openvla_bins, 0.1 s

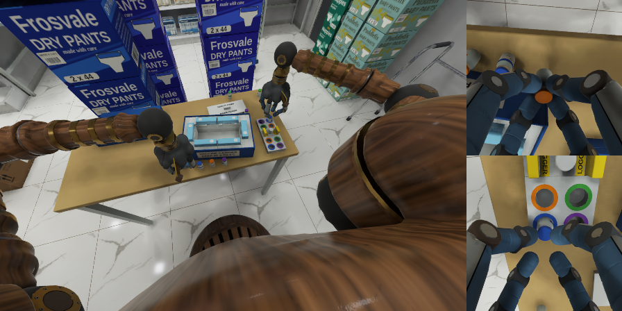R 198 -230 820, 2 50 86, -83 -48 30, 27, tips 0 -24 179, 23 0 179, 0 23 179, -24 0 179. L -210 30 654, -5 38 92, -44 82 -36, 16, tips 0 17 179, 18 0 179, 0 -19 179, -18 0 179. Base. Camera 673, 0 -50 -86

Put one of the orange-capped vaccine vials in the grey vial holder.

126 115 124 128 127 128 35 128 128 128 128 128 128 128 128 128 128 128 128 137 118 118 128 128 128 2 128 128 128 128 128 128 128 128 128 128 128 128 128 128 128
